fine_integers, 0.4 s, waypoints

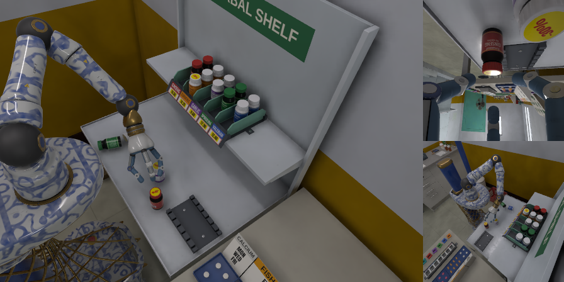R 347 -99 871, -13 -74 -66, 79 -47 38, 59, tips 0 -37 146, 33 19 147, -32 19 146. Base. Camera 142 -658 1728, 42 50 -76, 81 -59 5
34720,-9890,87103,21496,10014,-6142,5856,0,-3656,14631,3285,1878,14702,-3242,1873,14646,0,0,0

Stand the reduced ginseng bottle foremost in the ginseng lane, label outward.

33724,-14393,83609,21752,9431,-6370,5846,0,-3631,14624,3263,1856,14696,-3212,1860,14640,16,6,0
